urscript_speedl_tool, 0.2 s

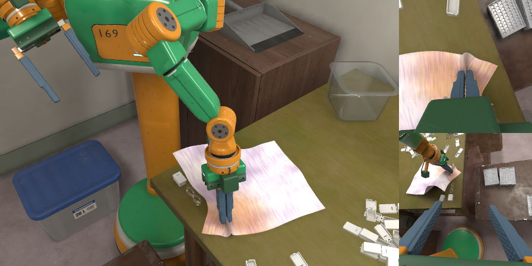R -240 376 553, 56 73 -39, -78 29 -56, 80. L 60 632 423, 8 97 -22, -95 0 -32, 2. Camera 1370, 0 67 74, 100 -1 0

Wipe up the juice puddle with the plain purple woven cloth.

speedl(in_tool([0.000, 0.000, 0.000, 0.00, 0.00, 0.00]), a=5) # right
rq_move(0) # right
speedl(in_tool([0.076, 0.068, 0.020, 0.00, 0.00, 0.00]), a=5) # left
rq_move(255) # left
